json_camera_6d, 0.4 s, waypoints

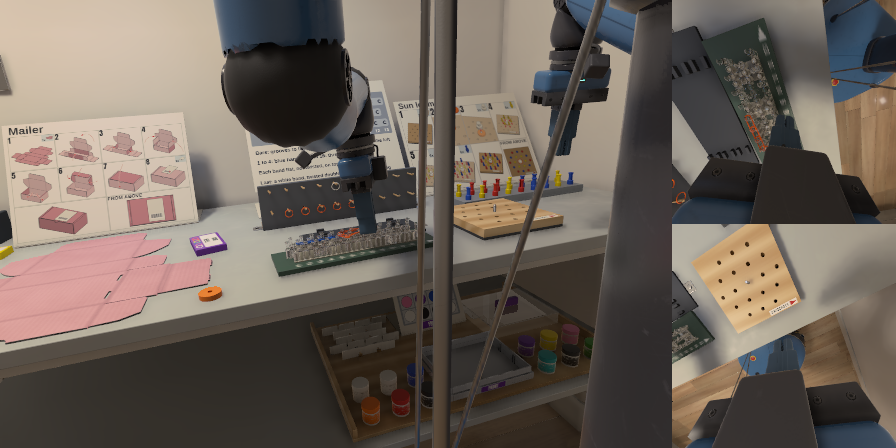R 380 -131 638, 8 91 42, 100 -7 -4, 2. L 55 3 651, 18 95 26, -19 29 -94, 1. Base. Camera 250, -8 -96 -28
{"right": {"position": [0.380, -0.131, 0.638], "rotation": [0.008, -0.418, 0.909, 0.996, -0.073, -0.042], "gripper": 0.002}, "left": {"position": [0.055, 0.003, 0.651], "rotation": [0.966, -0.121, -0.229, -0.187, 0.290, -0.939], "gripper": 0.001}, "base": [0.000, 0.000, 0.000]}

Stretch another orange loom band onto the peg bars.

{"right": {"position": [0.380, -0.131, 0.639], "rotation": [0.010, -0.408, 0.913, 0.997, -0.069, -0.042], "gripper": 0.006}, "left": {"position": [0.053, 0.003, 0.651], "rotation": [0.919, -0.272, -0.284, -0.202, 0.293, -0.935], "gripper": 0.005}, "base": [0.000, 0.000, 0.000]}
